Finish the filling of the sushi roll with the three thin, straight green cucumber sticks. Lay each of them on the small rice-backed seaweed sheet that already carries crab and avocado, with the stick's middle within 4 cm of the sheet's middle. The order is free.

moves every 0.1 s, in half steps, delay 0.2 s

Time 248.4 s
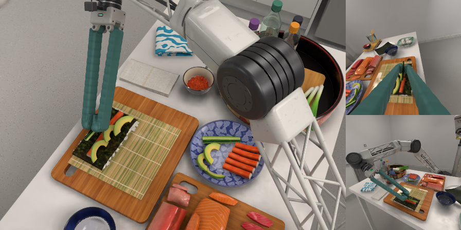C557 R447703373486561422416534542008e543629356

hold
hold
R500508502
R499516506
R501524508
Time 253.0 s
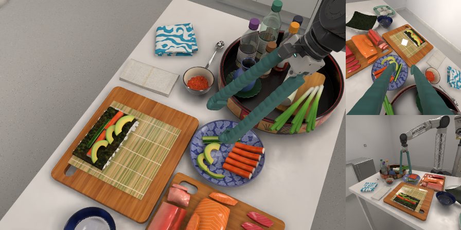C557 R534703377449586496473488595076e623575263

R504542504500508500500
R502534502500506500500
R502524502
R500520500
R500516500502500498500
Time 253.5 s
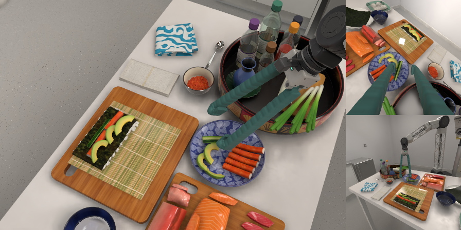C557 R535713379448586500480488597079e623575264

R500514500502500498495
R500508502
R499504506498500500491
R499500506
R499500506500500500488
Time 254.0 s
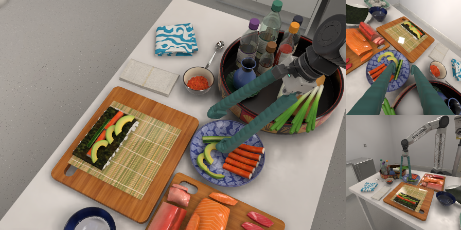C557 R535717379449586501481487597079e622575265

R498498504502500500500
R497500506504500500495
R495500506
R495500506502500500495
R497500506502500500500
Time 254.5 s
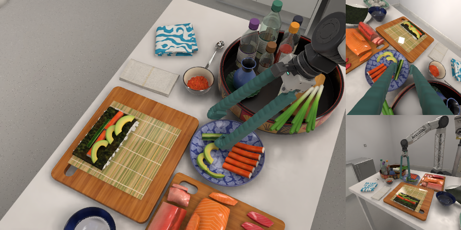C557 R534717380449586501481487597062e622575266

R498502504502500500493
R495502506
R495500506502500502492
R496500504500500502500
R496500502498500500494
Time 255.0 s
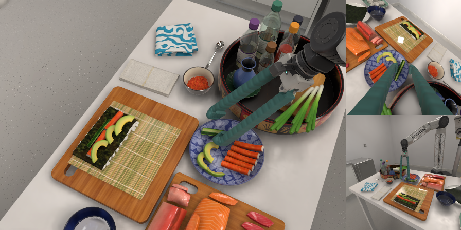C557 R534717381449586502481486597053e622575266

R496500504496500500500
R496498504494500499500
hold
hold
hold
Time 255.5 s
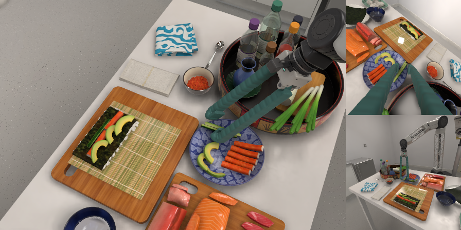C557 R533717382449586501481488597043e621575269

hold
R508500499502496498509
R514502497504490496514
R520504496502488496500
R522504496502488496500
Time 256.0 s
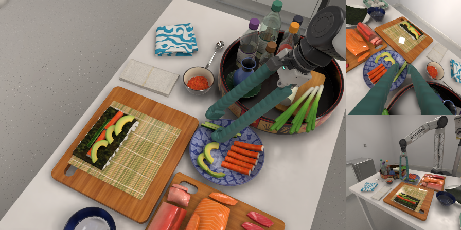C557 R533716382450586499479488597043e621575270

R520502498502488496500
R518500496505488494497
R514500501507488495500
R508498505506490497493
R503498506504492496500
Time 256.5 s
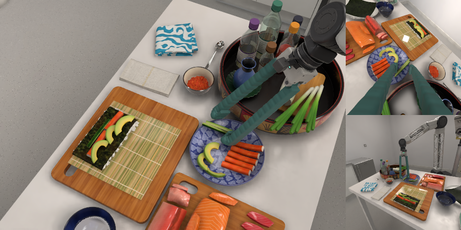C557 R539717382453588497468486594057e621575270

R503498506504494496490
R503498506504494496500
R505498507504494496494
R505498509502494498500
R503498508500494500494
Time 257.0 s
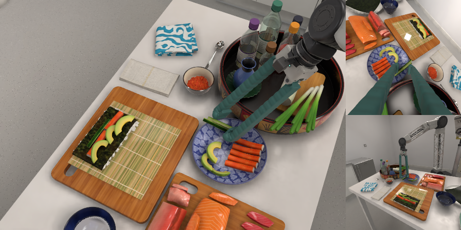C557 R540716383456590498461483591046e621575270

R503498508500496500500
R501496506500498500496
R501496508
R499496508500500500496
R499496508500502500500
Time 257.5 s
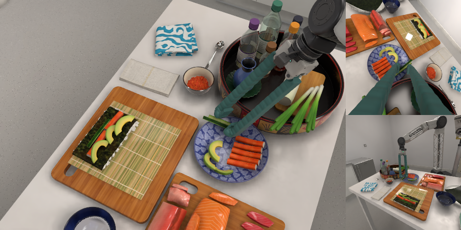C557 R540715385457590497458483589035e620575272

R497498506502504500500
hold
hold
hold
hold
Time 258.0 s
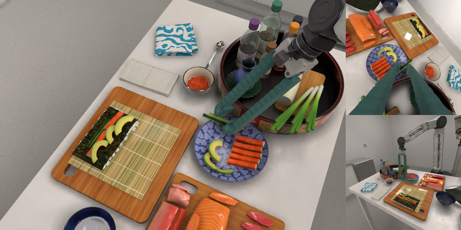C557 R540714386457590498460482590031e620575272

R500490500500500500503
R500482498500502498509
R496482500501510490500
R492490501499520484515
R488494503500524480500
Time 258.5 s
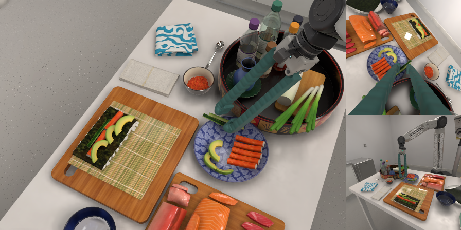C557 R540712386458591499461483590033e621575271

R488498505502524480504
R490502505501520484500
R492500503501516488500
R496500504501510492500
R498500502500506496500
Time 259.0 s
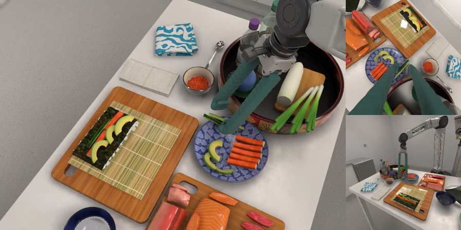C557 R537711387474596506477488596049e619575269

hold
hold
R500500500
hold
hold
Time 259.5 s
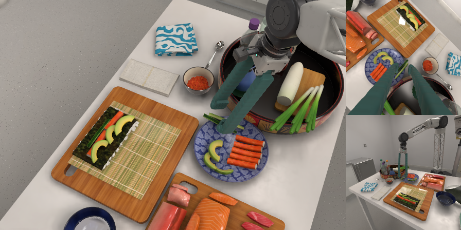C557 R537711387477597507480488597049e618575270

R500508500502500500500
R500516498
R498520498502500500500
R498522500
R500520500502500500500
R500518500502500500493
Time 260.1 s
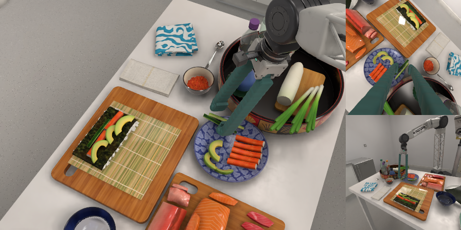C557 R537714387477597508480487597049e618575269

R500510500
R500504502502500500487
R500500502500500500500
R500498502496500500482
R500498504494500499500
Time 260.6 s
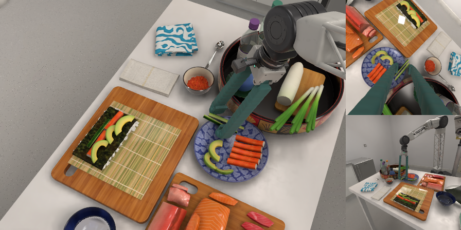C557 R536717387477597510480486597049e618575269

R499498506494500499500
R501500506
hold
hold
R502500500502498500504
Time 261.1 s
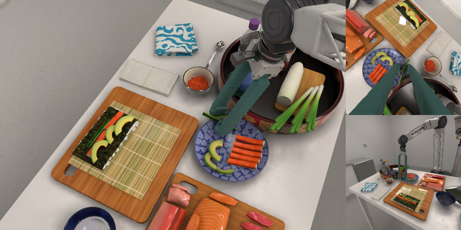C557 R536717388478597506481490598033e617575273

R502498498500498500500
R502496498
R500496500500500500500
R500494500
R500496500
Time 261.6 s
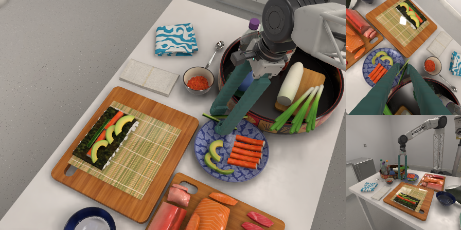C557 R537716388478597505481490598036e617575273

R500496500
R500496500
R500494500
R500494500
R500494500
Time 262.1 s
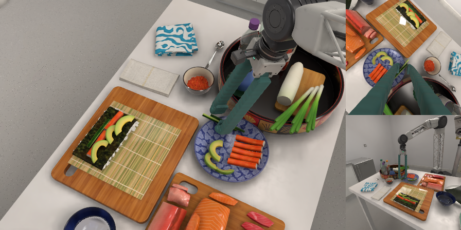C557 R536715388478597506481490598036e617575272

R500492500
R500490500
R500490500
hold
hold
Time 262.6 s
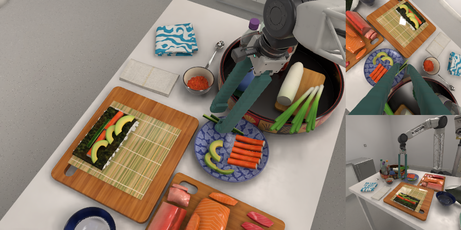C557 R536713388478597506481490598036e617575272

hold
R496490502498506500495
R490480503496512500490
R484476505492520501500
R478482504490526501487
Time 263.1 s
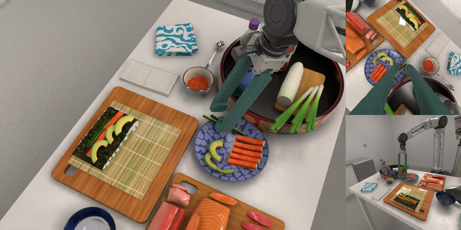C557 R536712388478597506482490598036e617575272

R475490506490530501500
R473496506490530501492
R475500506488530503500
R475502506488530503500
R475502506490530503500
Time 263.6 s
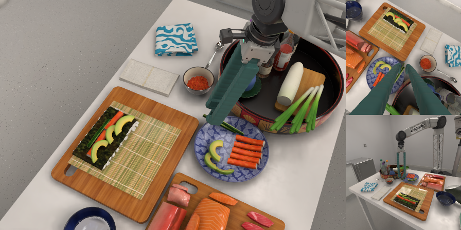C557 R530708389479598503506498600021e614576277

R475500506490530501496
R481500506492524501500
R486502505494518501500
R492500501496512502500
R494500499498506502500
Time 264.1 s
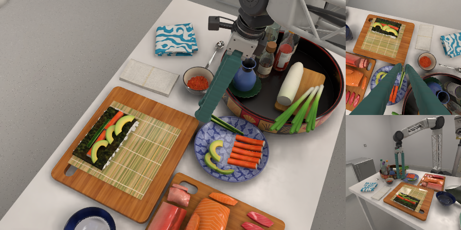C557 R524708390478598499531508595017e610577283

hold
hold
R500500502
hold
hold
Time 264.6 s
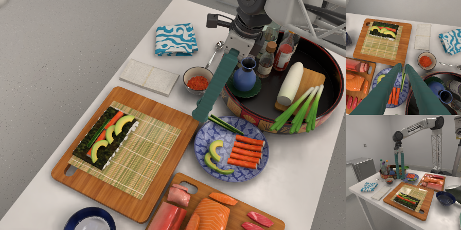C557 R523708391477597498537510593017e610577284

hold
R500506500
R500514500
R502518500
R502518500
R500518500
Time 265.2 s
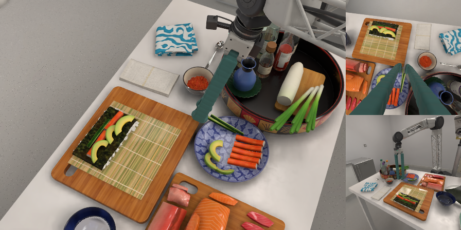C557 R523710391477597498536510593017e609577284

R500516502
hold
R500502500
R500500498500502500491
hold
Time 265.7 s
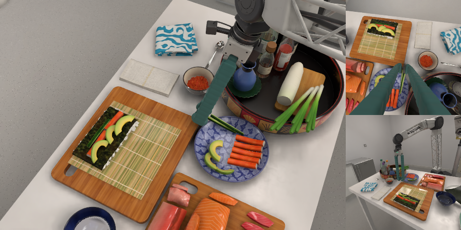C557 R523714391477597498536510593017e609577285

hold
hold
hold
hold
hold
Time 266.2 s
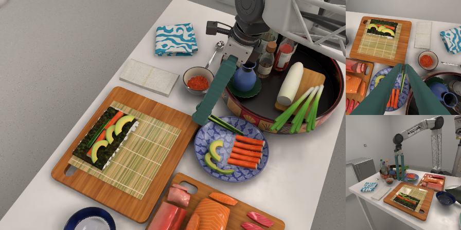C557 R523714391477597498537510592008e609577285

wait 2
R500500500500500500497
hold
R500498502
R500494502
R500490500
R500486498
R500486500
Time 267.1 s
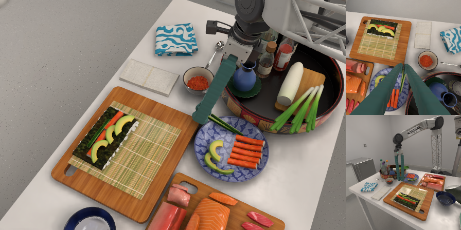C557 R523713391477597498537510592006e609577285

R502488500
hold
R500496500
hold
R500500500
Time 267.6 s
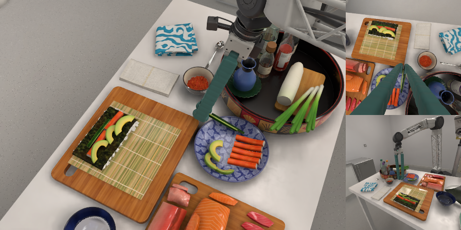C557 R523710391477597499537510592004e609577284

hold
hold
hold
R498490500
R494480497
R488466495
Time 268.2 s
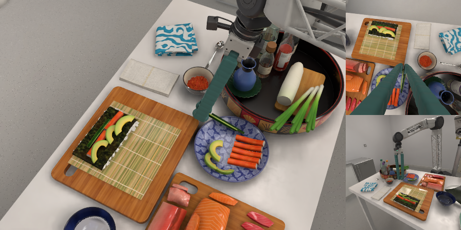C557 R523710391477597498537510592004e609577284

R482456494500498500500
R469450491498490500500
R455456486498482498500
R443472483498474498500
R436488480496468498500
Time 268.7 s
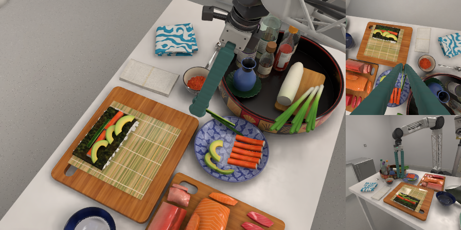C557 R519701390477597498535510593004e609577284

R433498482496466498500
R434502480496466498500
R436500478496464498500
R434502480494464497500
R434500480494464497500
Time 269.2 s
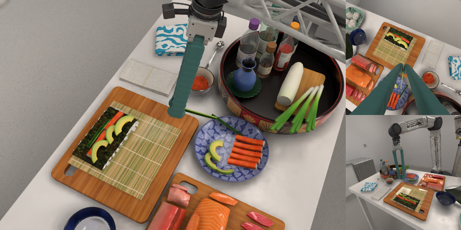C557 R502697384483598491508510599004e598580293

R433500482496464498500
R435500482496466500500
R436500480496466500500
R436500480496464498500
R436502480496464498500
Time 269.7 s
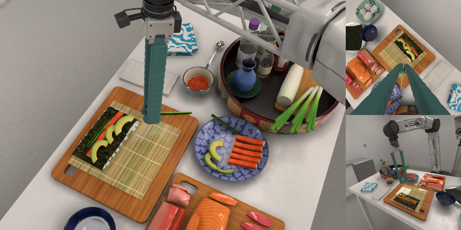C557 R485697379492598484476514596004e582586303

R436502480496466498500
R436500480496466498500
R433500482496466498500
R435502482494466497500
R436504480494464497500
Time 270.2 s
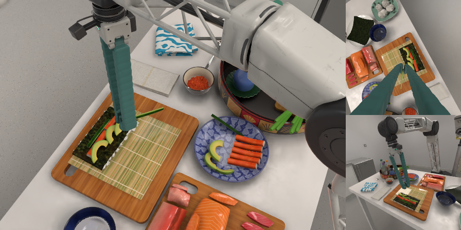C557 R469697374500598481450517585004e564594310

R436508480496464496500
R436512480496466496500
R439518483496470498500
R447520485496474498500
R455520486496478498500
